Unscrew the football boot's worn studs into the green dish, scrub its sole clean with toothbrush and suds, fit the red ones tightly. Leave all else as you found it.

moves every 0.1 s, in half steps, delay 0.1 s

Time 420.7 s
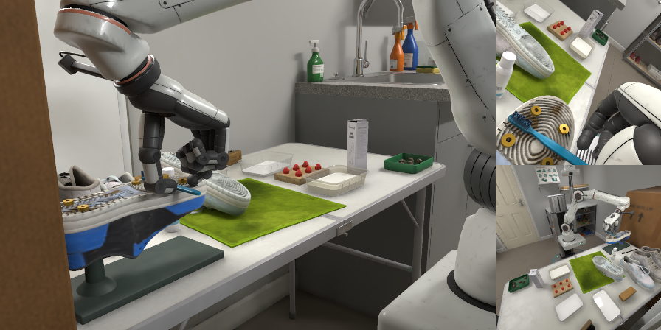C514 R475554432500600501569499573010t524544655i525590657m509562605r486557594l470556585e557471415

Ri500495500
Rt500503500i500495500
Rt500502500i501495500
Rt500503500i501494500
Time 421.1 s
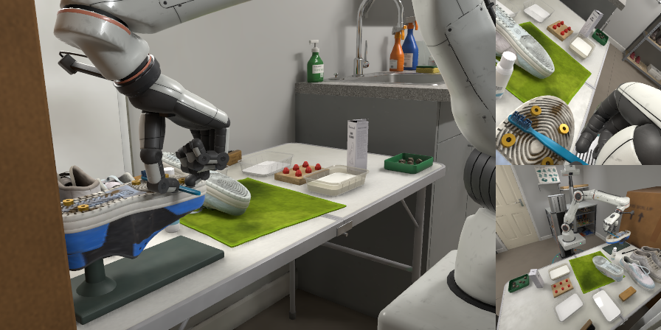C514 R475554432500600501569499573003t524549655i525585657m509561605r486557594l470556585e557471415

Rt500503500i501494500
Rt500504500i500494500
Rt500504500i500494500
Rt500501499i500497498r500500499
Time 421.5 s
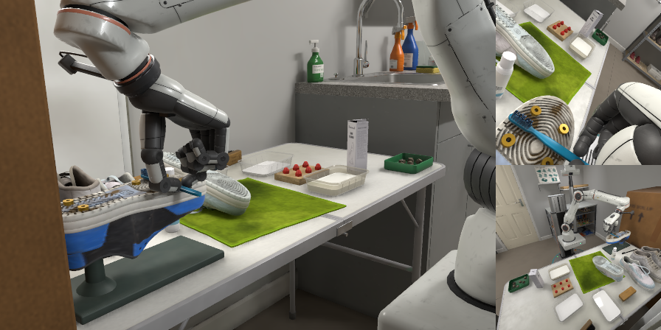C514 R475554432500600501569499573000t524552655i526579658m509561605r486557594l470556585e557471415

Rt501502497i501496496m500500497r500500497l500500498
Rt501506497i501493496m500500496r500500496l500500496
Rm500500495r500500496
Rt501508497m500500495r500500496l501501496
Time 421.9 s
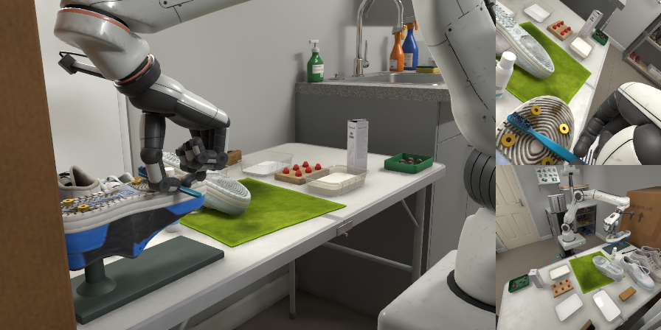C514 R475554432500600501569499573000t524551655i526577657m509562602r486557591l470556582e557471415

Rt501509496i501493496m500500496r499500496
Ri502492496m500500496r499501496l500501497
hold
R503496499t501510496i502491495m500501497r500501497l500501497
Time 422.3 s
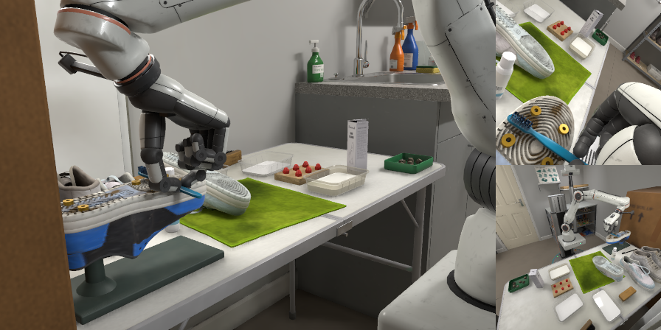C514 R475554432500600501569499573000t524551655i526578658m509562596r486558586l470557578e557471415

R503492499
R502484501t501511495i501489494m500501497r500501497l501501498
R502476501
R502466501t502512494i502488493m500501497r500502498l500501498
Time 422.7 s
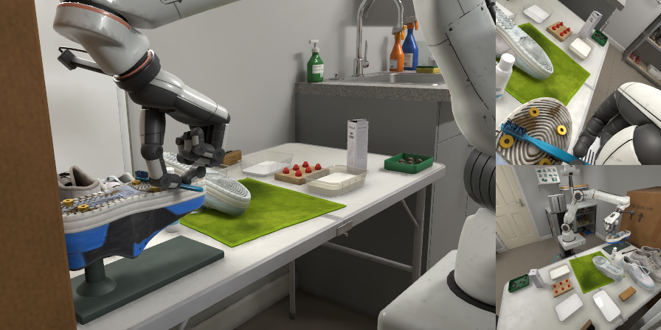C514 R475551432500600501569499573000t523552655i526578658m509563592r486559582l470558575e557471415

R502462501
R502458501m500501498r499502498
R502460501
R503476499
